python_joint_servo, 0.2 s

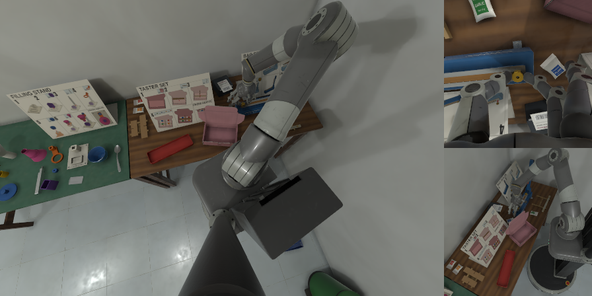R joints 70 52 39 108 -64 46 -76, 464 -319 103, 0 0 -100, 41 91 0, 22, tips 0 -24 176, 30 98 176, 0 21 177, -30 95 176. Torso joints 889. Camera -12 128 912, 31 -19 -93, -51 -86 0
arm.servo_j([1.223, 0.911, 0.689, 1.892, -1.113, 0.801, -1.330])
arm.gripper.move(0.022)
arm.move_thumb(0.000, -0.024, 0.176)
arm.move_index(0.030, 0.098, 0.176)
arm.move_middle(0.000, 0.021, 0.177)
arm.move_ring(-0.030, 0.095, 0.176)
torso.move(0.889)

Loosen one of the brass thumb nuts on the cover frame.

arm.servo_j([1.138, 0.863, 0.582, 1.894, -0.983, 0.737, -0.999])
arm.gripper.move(0.025)
arm.move_thumb(0.000, -0.026, 0.176)
arm.move_index(0.030, 0.098, 0.175)
arm.move_middle(0.000, 0.024, 0.177)
